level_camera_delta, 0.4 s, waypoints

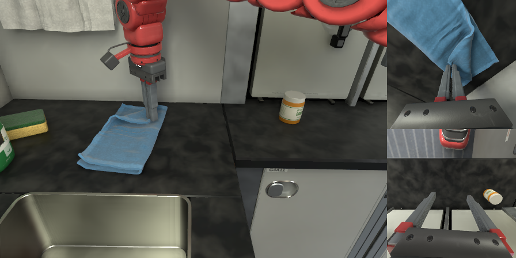R 451 147 521, 0 100 0, -100 0 9, 80. L -93 297 542, 2 100 5, -73 -2 68, 3. Camera 324, 1 53 85, 100 -3 0

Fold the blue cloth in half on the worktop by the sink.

R500500500 L493491506501500502501
